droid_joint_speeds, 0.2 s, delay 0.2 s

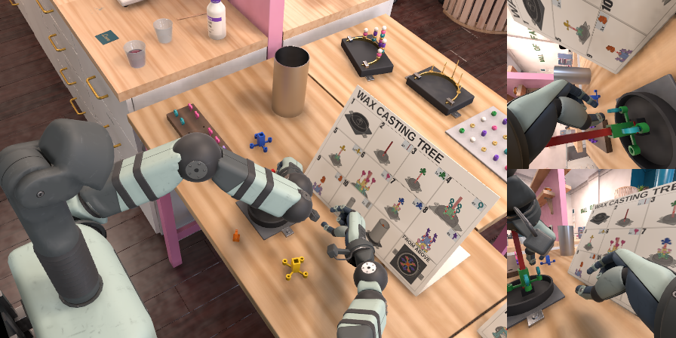R joints 92 23 48 67 -31 -20 -23, 618 22 76, -16 84 -51, 86 38 34, 17, tips 13 19 105, 13 59 105, 5 37 62, -8 34 56. L joints 120 -17 28 70 77 -17 4, 575 171 87, -18 49 -85, -84 -53 -13, 6, tips 12 -26 105, 13 -53 105, 5 -37 62, -8 -34 55. Torso joints 683. Base. Camera 65 -477 1093, 36 54 -76, 84 -54 1

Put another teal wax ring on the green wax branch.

[0.00, 0.00, 0.00, 0.00, 0.00, 0.00, 0.00, 0.79, 0.000, 0.000, 0.000, 0.000, 0.000, 0.000, 0.000, 0.000, 0.000, 0.000, 0.000, 0.000, 0.52, 0.99, -0.07, 0.79, -0.59, 0.47, -0.23, 0.92, 0.000, 0.000, 0.000, 0.000, 0.000, 0.000, 0.000, 0.000, 0.000, 0.000, 0.000, 0.000, 0.000, 0.000, 0.000, 0.00]
